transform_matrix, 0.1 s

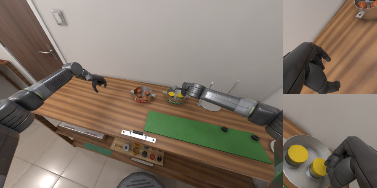R 597 -370 67, 27 -12 -96, 90 -33 29, 0, tips 21 44 81, 17 48 125, 6 44 74, -10 40 66, -22 39 60. L 671 226 98, 0 0 -100, -76 65 0, 35, tips 15 -12 124, 15 -81 125, 6 -43 74, -10 -40 66, -21 -39 60. Base. Head -6 39. Camera 110 -9 540, 73 -8 -68, -10 -99 1
right matrix: 0.348 0.898 0.270 0.597 0.937 -0.328 -0.116 -0.370 -0.015 0.293 -0.956 0.067; gripper: 0.000; thumb: 0.021 0.044 0.081; index: 0.017 0.048 0.125; middle: 0.006 0.044 0.074; ring: -0.010 0.040 0.066; little: -0.022 0.039 0.060
left matrix: -0.654 -0.757 -0.001 0.671 -0.757 0.654 0.000 0.226 0.001 0.001 -1.000 0.098; gripper: 0.035; thumb: 0.015 -0.012 0.124; index: 0.015 -0.081 0.125; middle: 0.006 -0.043 0.074; ring: -0.010 -0.040 0.066; little: -0.021 -0.039 0.060
base: 0.000 0.000 0.000
head: -0.102 0.683

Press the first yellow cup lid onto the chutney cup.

right matrix: 0.348 0.898 0.270 0.597 0.937 -0.329 -0.115 -0.371 -0.015 0.293 -0.956 0.064; index: 0.017 0.049 0.124; ring: -0.010 0.040 0.067; little: -0.022 0.039 0.059
left matrix: -0.654 -0.757 -0.002 0.671 -0.757 0.654 -0.001 0.226 0.002 0.000 -1.000 0.098; gripper: 0.036; index: 0.015 -0.082 0.125; middle: 0.006 -0.044 0.074
head: -0.103 0.683
